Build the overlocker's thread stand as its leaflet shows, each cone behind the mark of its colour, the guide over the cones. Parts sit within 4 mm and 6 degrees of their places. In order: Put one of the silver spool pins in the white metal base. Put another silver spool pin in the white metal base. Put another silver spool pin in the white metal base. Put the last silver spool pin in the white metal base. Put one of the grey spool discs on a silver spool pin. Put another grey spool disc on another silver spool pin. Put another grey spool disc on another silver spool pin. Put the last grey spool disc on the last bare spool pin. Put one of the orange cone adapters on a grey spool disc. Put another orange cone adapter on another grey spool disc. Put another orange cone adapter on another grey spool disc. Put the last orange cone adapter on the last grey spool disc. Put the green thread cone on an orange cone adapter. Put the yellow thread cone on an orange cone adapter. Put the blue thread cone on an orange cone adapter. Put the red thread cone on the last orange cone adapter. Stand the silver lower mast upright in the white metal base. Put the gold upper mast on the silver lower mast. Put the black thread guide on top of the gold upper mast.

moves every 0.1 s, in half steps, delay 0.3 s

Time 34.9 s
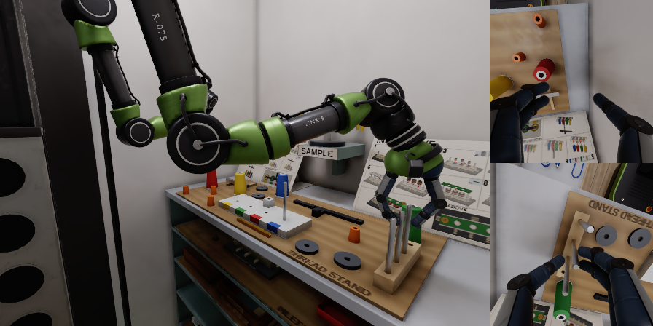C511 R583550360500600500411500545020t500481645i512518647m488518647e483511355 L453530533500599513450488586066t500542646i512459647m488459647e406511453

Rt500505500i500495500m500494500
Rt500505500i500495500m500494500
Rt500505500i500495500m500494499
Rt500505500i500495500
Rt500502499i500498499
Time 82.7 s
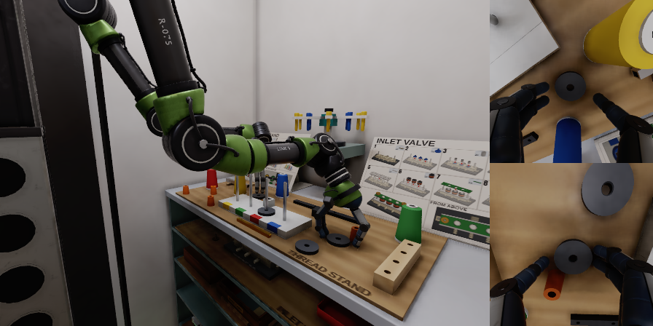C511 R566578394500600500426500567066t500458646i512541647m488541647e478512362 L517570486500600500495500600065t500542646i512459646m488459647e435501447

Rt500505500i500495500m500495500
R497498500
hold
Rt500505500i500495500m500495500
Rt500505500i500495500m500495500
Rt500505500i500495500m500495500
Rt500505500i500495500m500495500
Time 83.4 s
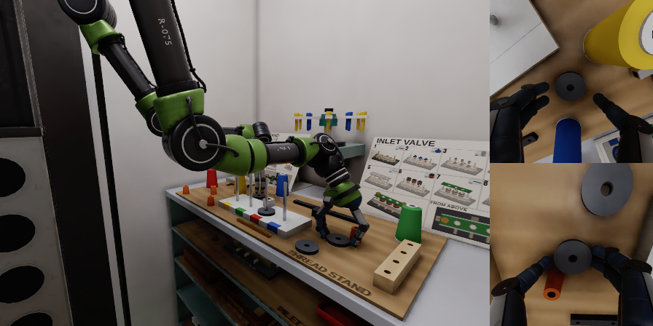C511 R566578394500600500426500567058t500462646i512538647m488537647e478512362 L517571486500600500495500600065t500542646i512459646m488459647e435501447

Rt500502500i500499500m500499500
Rt500505499i500497499m500497499
Ri500496499m500496499
Rt500506499i500495499m500495499
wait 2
R497496500
R497484500
R496466501500498500500
R489442505500494500500
R479422512502490499500
R463400521502484499500
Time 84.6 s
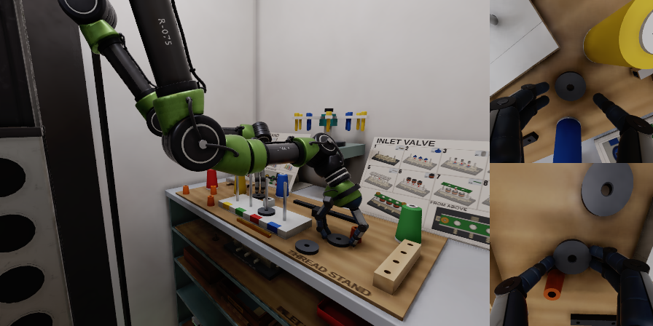C511 R566578394500600500426500567051t500466646i512535647m488534647e478512362 L517571486500600500495500600065t500542646i512459646m488459647e435502447

R450384530500478497500
R436374538500472497500
R425376543502466499500
R413386547500460500500
R405400553500456503500
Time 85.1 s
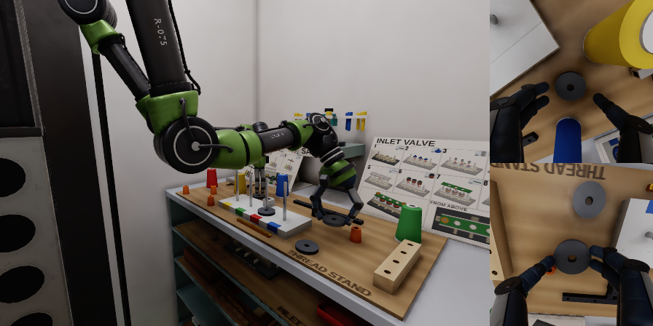C511 R562562396501600501421500561051t500466646i512535647m488534647e474512360 L517571486500600500495500600065t500542646i512459646m488459647e435502447

R404420554498456504500
R406440555498458504500
R419464548498466504500
R435482539498472501500
R457506526
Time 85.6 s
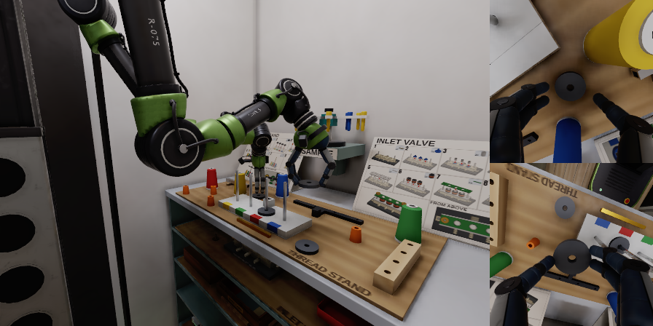C511 R546541406501600501408501539051t500466646i512535647m488534647e468513358 L517571486500600500495500600065t500542646i512459646m488459647e435501447

R473522517501488502500
R486522508501494502500
hold
hold
R497502500
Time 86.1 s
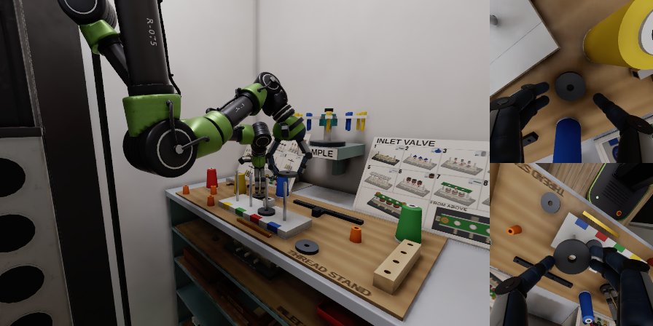C511 R534538414500600500402501522051t500466646i512535647m488534647e465514356 L517571486500600500495500600065t500542646i512459646m488459647e435501447

hold
hold
hold
R497500500 L498510501
R496504501 L497520502
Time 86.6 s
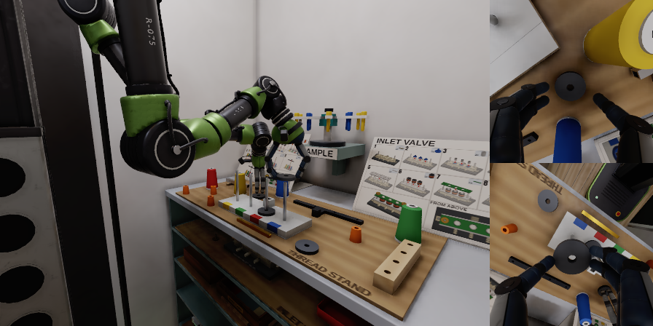C511 R534540414500600500402500520051t500466646i512535647m488534647e464514356 L517571486500600500495500600065t500542646i512459646m488459647e435501447

R496508501 L497532502
R496510501 L496536501
R497512500 L497534500
R497514500 L497528500
R499520498
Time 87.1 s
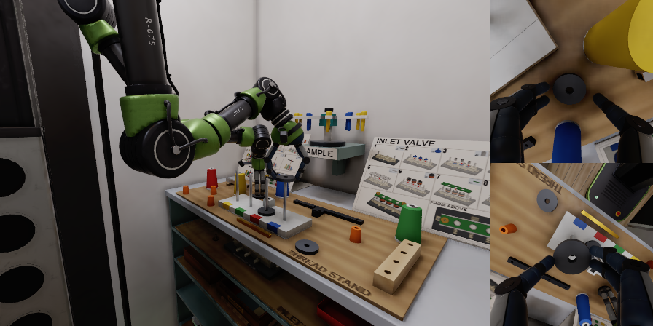C511 R533541415500600500402500520051t500466646i512535647m488534647e464514355 L517574486500600500495500600065t500542646i512459646m488459647e435501448

R497530500
R497546500
R497560500
R499570498
R500574500 Lt500501500
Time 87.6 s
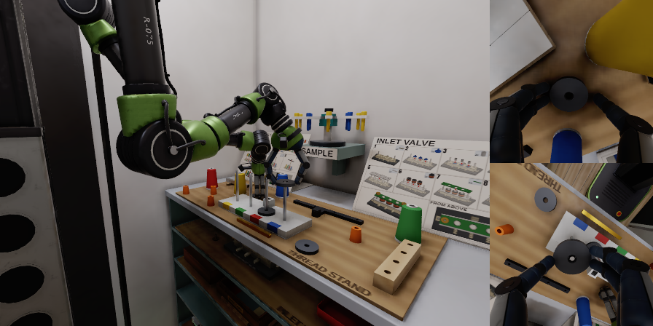C511 R533545415500600500402500520051t500466646i512535647m488534647e463514355 L517578486500600500495500600066t500542646i512459646m488459647e437500448

R497576500
R497576500 Li500499500
R497566500500500497500
R497554500
R497532500
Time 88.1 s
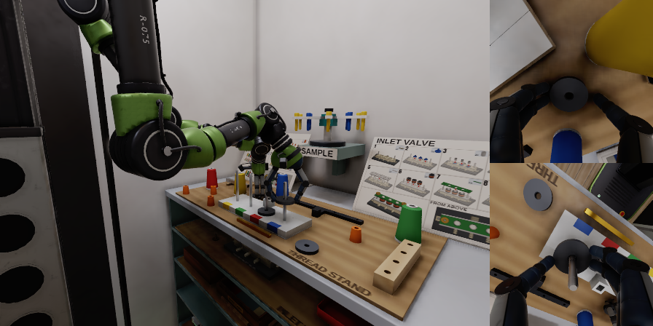C511 R533559415500600500402500520051t500466646i512535647m488534647e462514352 L517578486500600500495500600066t500542646i512459646m488459647e437500448

R497516500
hold
hold
hold
Rt500504499i500497500m500497500 L497500500t500496499i500504500m500504500
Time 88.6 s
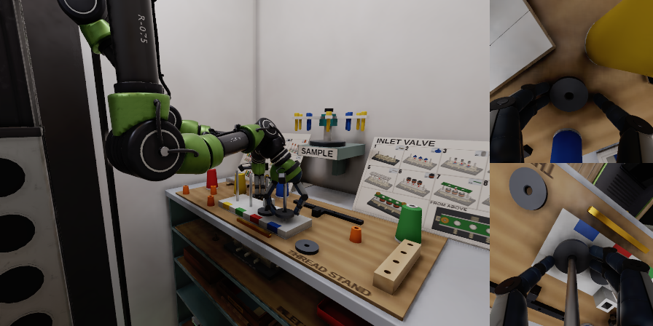C511 R533568415501600500402501520051t500466646i512535647m488534647e461514351 L517578486500600500495500600066t500542646i512459646m488459647e437500448

R500496500t500501500i500499500m500499500 Lt500495500i500505500m500505500
Rt500499500i500501500m500501500 L497498500
R500494500t500498500i500502500m500502500 Lt500495500i500505500m500505500
R497482500t500497500i500504500m500504500 Lt500495500i500505500m500505500
R497468500t500496500i500505500m500505500 Lt500495500i500505500m500505500
R498460494t500493500m500505500 Lt500495500i500505500m500505500
R502462486500498500500 Lt500499500i500501500m500501500
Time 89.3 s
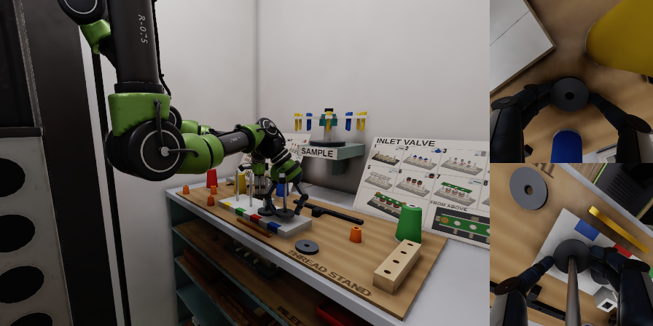C511 R533567415501600500402501520054t500465646i512536647m488535647e461514351 L517578486500600500495500600057t500537645i512463646m488463647e437500448

R509476471500496500500 Lt500496499i500502499m500502499
R516492454500490500500 Lt500495499i500504499m500503499
R524508431500484500500 Lt500494499m500504499
R529518410500476500500 Lm500504500
R534520397500472500500 L499498498
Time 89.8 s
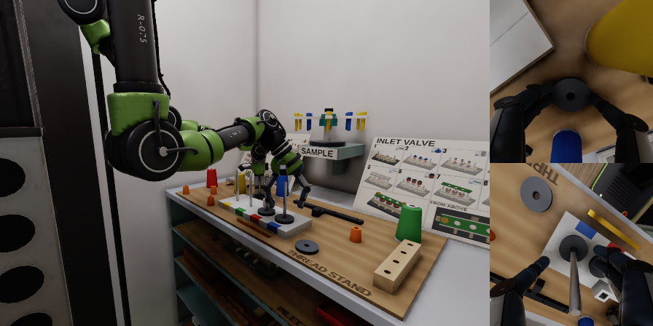C511 R534561413501600500402501519066t500458646i512540647m488541647e460514351 L517578486500600500495500600052t500534646i512466647m488465647e436501448

R534520392499470498500 L499496498
R530518405499474498500 L499484498
R525518425499480498500 L498466497
R517526451500488500500 L496444488
R509536471 L493424473500502500500
